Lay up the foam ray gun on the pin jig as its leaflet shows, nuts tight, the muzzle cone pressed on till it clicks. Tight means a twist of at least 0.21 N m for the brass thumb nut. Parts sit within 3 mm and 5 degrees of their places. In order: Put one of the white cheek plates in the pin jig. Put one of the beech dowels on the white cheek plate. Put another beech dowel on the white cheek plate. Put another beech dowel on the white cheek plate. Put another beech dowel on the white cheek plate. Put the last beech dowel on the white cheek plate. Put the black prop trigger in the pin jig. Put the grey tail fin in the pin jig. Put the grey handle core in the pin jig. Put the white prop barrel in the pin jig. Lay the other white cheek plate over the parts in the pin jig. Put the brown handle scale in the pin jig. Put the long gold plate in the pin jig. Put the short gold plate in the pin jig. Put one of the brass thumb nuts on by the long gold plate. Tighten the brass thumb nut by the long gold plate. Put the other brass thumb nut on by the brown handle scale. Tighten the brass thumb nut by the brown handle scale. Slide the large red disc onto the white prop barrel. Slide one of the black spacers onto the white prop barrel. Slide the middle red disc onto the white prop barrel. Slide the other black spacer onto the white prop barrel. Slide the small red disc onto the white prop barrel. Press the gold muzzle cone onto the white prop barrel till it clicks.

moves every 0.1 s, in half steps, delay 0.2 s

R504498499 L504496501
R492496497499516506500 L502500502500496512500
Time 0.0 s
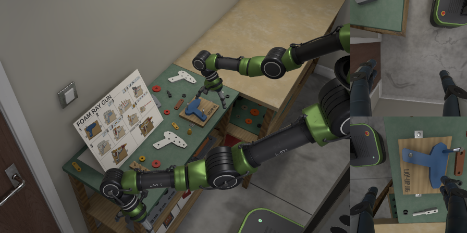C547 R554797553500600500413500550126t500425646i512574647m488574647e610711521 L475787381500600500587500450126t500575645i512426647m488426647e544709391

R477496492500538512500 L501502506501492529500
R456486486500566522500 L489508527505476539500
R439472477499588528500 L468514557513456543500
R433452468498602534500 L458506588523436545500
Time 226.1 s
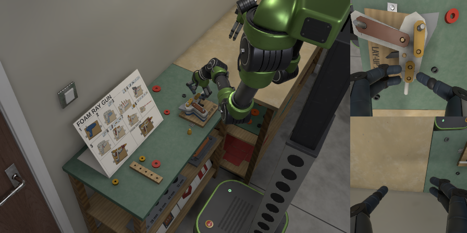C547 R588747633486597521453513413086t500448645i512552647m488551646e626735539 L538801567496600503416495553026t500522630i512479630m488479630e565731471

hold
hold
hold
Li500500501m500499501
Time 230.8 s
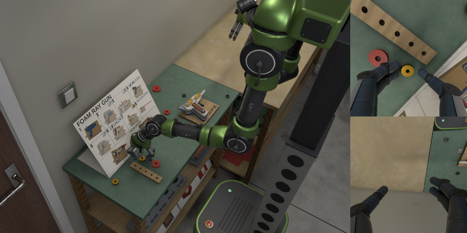C547 R587747633486597522453513413086t500448645i512552647m488551646e626735539 L472816476500600500400500504038t500528646i512473646m488473647e566735444

hold
Lt500496500i500504500m500504500
Lt500495500i500505500m500505500
Lt500495500i500505500m500505500
Lt500495500i500505500m500505500
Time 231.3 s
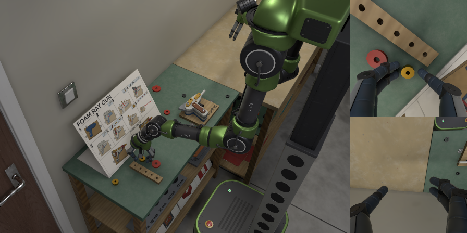C547 R588747633486597522453513413086t500448645i512552647m488551646e626735539 L472817476500600500400500504034t500526646i512475646m488475647e566735444

Lt500495500i500505500m500505500
Lt500495500i500505500m500505500
Lt500495500i500505500m500505500
Lt500500499i500505500m500500499
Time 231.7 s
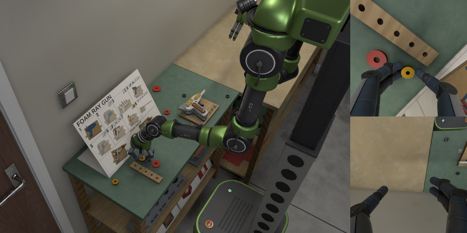C547 R587747633486597522453513413086t500448645i512552647m488551646e626735539 L472817476500600500400500504023t500520646i512481646m488480647e566735444

Lt500495498i500503499m500504499
Lt500490496i500506497m500508497
L500498500
L500492500
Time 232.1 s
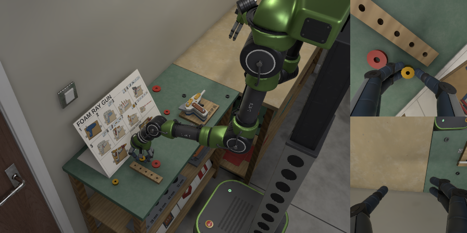C547 R587747633486597522453513413086t500448645i512552647m488551646e626735539 L472817476500600500400500504020t500519645i512483647m488482647e566735444

L500482500
L502472498
L502466498
L502474498
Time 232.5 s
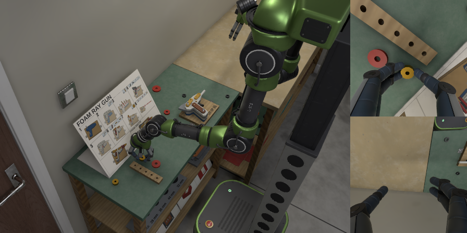C547 R587747633486597522453513413086t500448645i512552647m488551646e626735539 L472814476500600500400500504019t500518645i512483646m488482647e567735444

hold
hold
hold
L511482516500494500500
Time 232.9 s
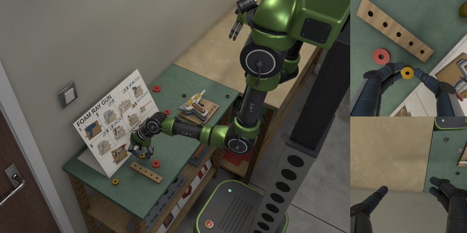C547 R588747633486597522453513413086t500448645i512552647m488551646e626735539 L472811476500600500400500504019t500518645i512483646m488482647e567735444

L526468535500486500500
L550460564500478500500
L566462587500472500500
L576464601500468500500t500491497i500506498m500508497
L579464607502466498500t500490497i500507498m500509497
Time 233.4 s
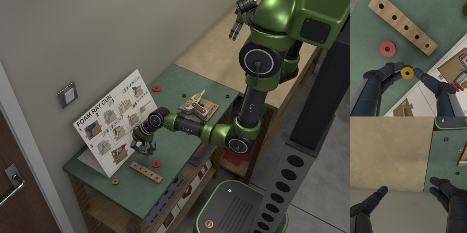C547 R587747633486597522453513413086t500448645i512552647m488551646e626735539 L477807483500600500400500495019t500518645i512483646m488482647e569735443

L579462607502464498500t500488496i500508497m500510497
L579458607502462498500i500509497
L579456605500460498500m500511496
L579456605500458498500
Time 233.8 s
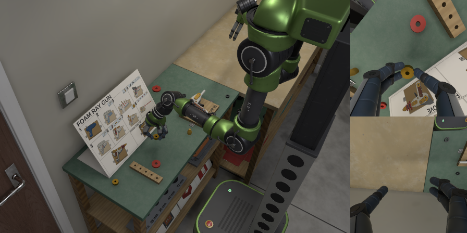C547 R588747633486597522453513413086t500448645i512552647m488551646e626735539 L490800502500600500403500475019t500518645i512483646m488482647e567735445

L579460607500458498500
L580464609500458498500
L582472610501462496500
L582480610501464496500
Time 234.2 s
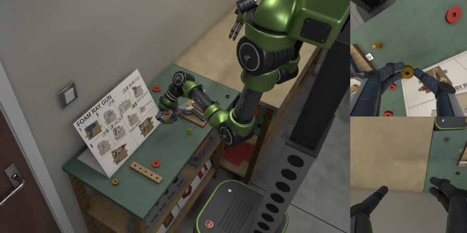C547 R587747633486597522453513413086t500448645i512552647m488551646e626735539 L504793520499600501412500453018t500518645i512483646m488482646e562734455

L579492605501468496500
L574500600500470498500
L563510582500474498500
L548516563500478498500
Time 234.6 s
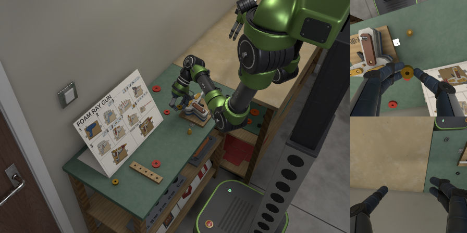C547 R588747633486597522453513413086t500448645i512552647m488551646e626735539 L517791539500600501424501435018t500518645i512483646m488482646e559731470

L530514536502486498500
L514506515502492498500
hold
L500498498
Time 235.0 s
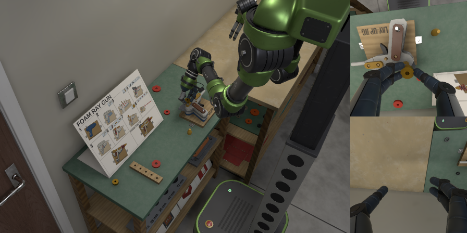C547 R588747633486597521453513413086t500448645i512552647m488551646e626735539 L525793550500600501432501427018t500518645i512483646m488482646e559728479

hold
hold
L502504500
L502508500
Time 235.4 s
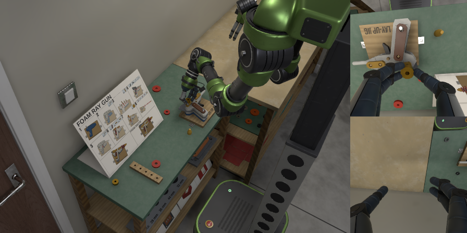C547 R588747633486597521453513413086t500448645i512552647m488551646e626735539 L525793550501600501433502426018t500518645i512483646m488482646e559728479

L502510498
L500510498
hold
hold
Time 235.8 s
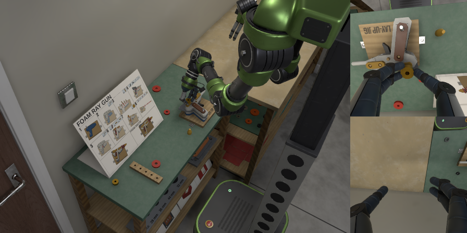C547 R588747633486597521453513413086t500448645i512552647m488551646e626735539 L525795550501600501433502426018t500518645i512483646m488482646e559728479

hold
hold
L501504496
L501508496502506500500
L501508496502540500500
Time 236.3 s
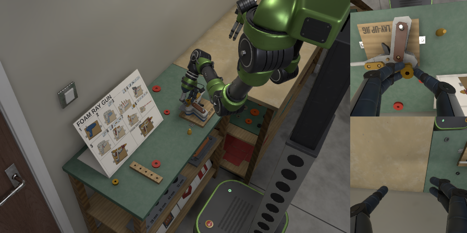C547 R588747633486597521453513413086t500448645i512552647m488551646e626735539 L525796550501600501433502426018t500518645i512483646m488482646e558728479

L498504498502580500500
L498502498500608502500
L498500500500620502500
L498500500500624502500
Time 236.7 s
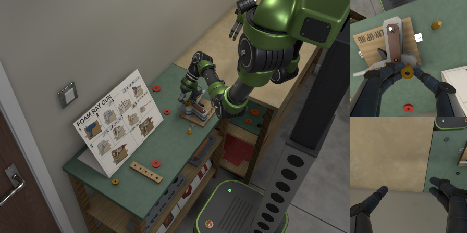C547 R587747633486597521453513413086t500448645i512552647m488551646e626735539 L525797550502600502411502455018t500518645i512484646m488482646e560730474

L500500500502624502500
L500500500502624500500
L500500502502624500500
L502500502502624500500
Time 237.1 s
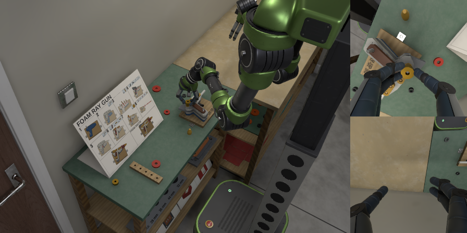C547 R588747633486597521453513413086t500448645i512552647m488551646e626735539 L524797550502600500403502526018t500518645i512484646m488482646e563733463

L502500502504618501500
L502498502504582503500
L500498500504544501500
hold
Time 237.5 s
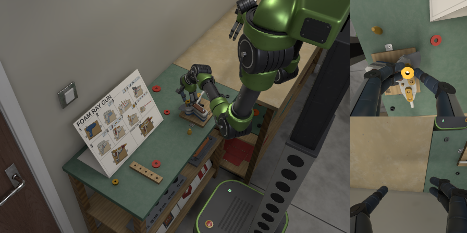C547 R587747633486597521453513413086t500448645i512552647m488551646e626735539 L524797551501600499440502580018t500518645i512484646m488482646e563734456

hold
hold
hold
Lt500494498i500504499m500506498
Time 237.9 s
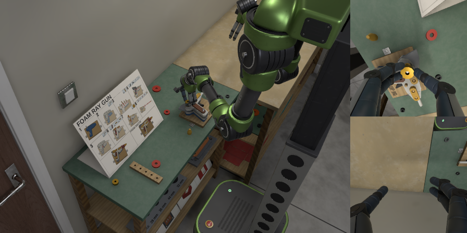C547 R588747633486597521453513413086t500448645i512552647m488551646e626735539 L524797551501600499446501584020t500518645i512483646m488481646e563734456

L502500498t500501500i500501500m500501500
Lt500502500i500499500m500499500
Lt500503500i500498500m500498500
Lt500503500i500497500m500496500
Lt500505500i500494500m500494500
Li500493500m500496500
Lt500503500i500495500
Li500498500
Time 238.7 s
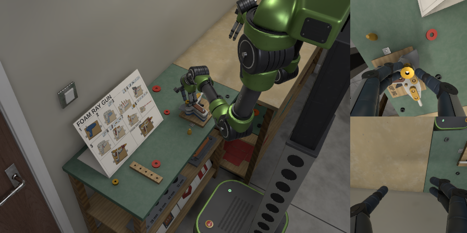C547 R588747633486597521453513413086t500448645i512552647m488551646e626735539 L524797551501600500446501584029t500524645i512478646m488476646e563734456

Lt500501500
L501498496500478500500
L501500496500440500500
L501500496500406500500
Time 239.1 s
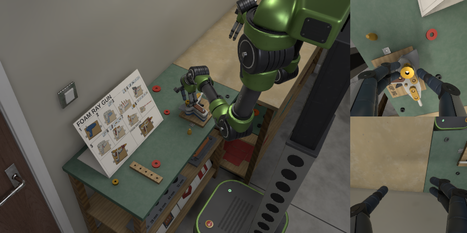C547 R588747633486597521453513413086t500448645i512552647m488551646e626735539 L524797551501600499446501584034t500526645i512475646m488475646e563734456

L501500496500384500500
L500500498500376502500
L501502496500372502500
L500500498500390502500
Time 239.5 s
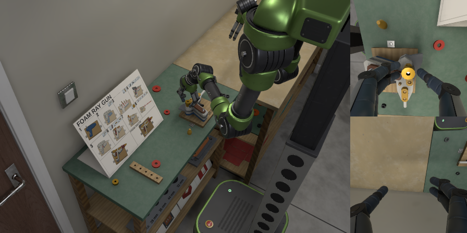C547 R588747633486597521453513413086t500448645i512552647m488551646e626735539 L525798550503600500410502544034t500526645i512475646m488475646e563734461

L500498498500430502500
hold
hold
hold
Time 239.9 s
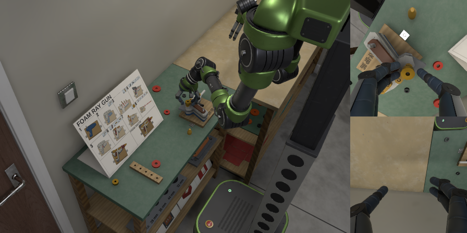C547 R588747633486597521453513413086t500448645i512552647m488551646e626735539 L525798550501600501401502488034t500526645i512475646m488475646e562732468

hold
L508496499
L515492505
L519492518
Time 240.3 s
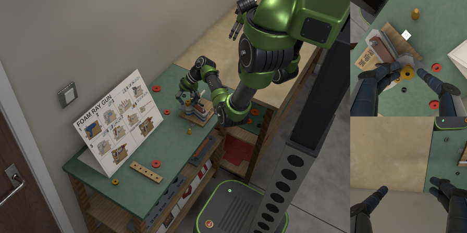C547 R588747633486597521453513413086t500448645i512552647m488551646e626735539 L525798550501600501401501487034t500526645i512475646m488475646e562732469

L517494529
L523498530
L532500526
L542500513t500496500
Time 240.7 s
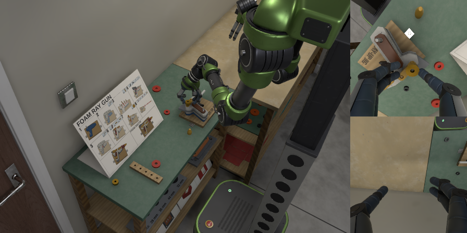C547 R587747633486597521453513413086t500448645i512552647m488551646e626735539 L527797554501600501401501487037t500529646i512475646m488475646e562731472

L547500500
L544500481t500495499
L537500464t500495499
L519500450
